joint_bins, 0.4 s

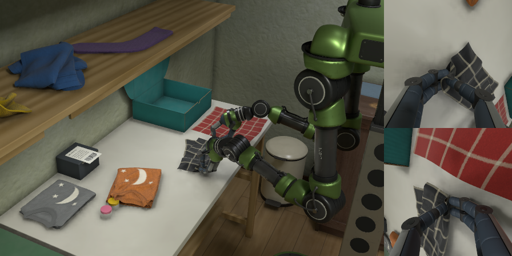R joints -8 -13 116 25 -38 147, 533 -122 27, 47 13 -87, -76 -44 -48, 2, tips 0 -9 143, 12 10 146, -12 10 146. L joints -15 -17 121 18 -38 151, 493 90 26, 46 -11 -88, 73 -52 44, 0, tips 0 4 141, 12 -7 145, -12 -6 144. Torso joints 557. Base. Camera -133 1438 1040, 39 -78 -49, -89 -46 3

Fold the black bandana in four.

127 140 135 110 94 149 57 128 121 128 128 134 128 128 134 128 128 128 128 128 128 128 0 128 127 128 128 128 128 128 128 128 128 128 128 128
